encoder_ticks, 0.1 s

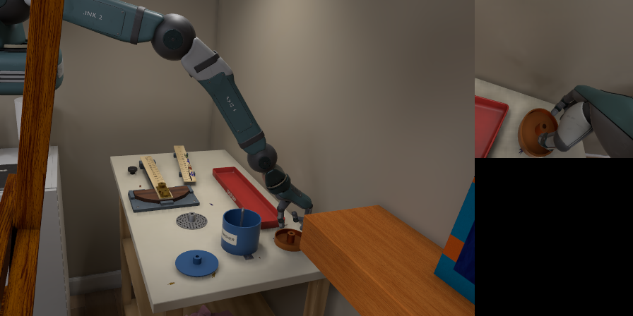R joints 15 94 53 -2 11, 719 -151 57, 2 12 -99, 91 -40 -3, 26, tips 15 18 125, 15 75 126, 6 44 74. Torso joints 936. Camera 166 -987 618, 38 86 -36, 92 -37 8
2216,3114,2648,2021,2177,26,15,18,125,15,75,126,6,44,74,936

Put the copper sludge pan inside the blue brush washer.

2216,3122,2641,2020,2177,22,15,23,125,15,71,126,6,44,74,936
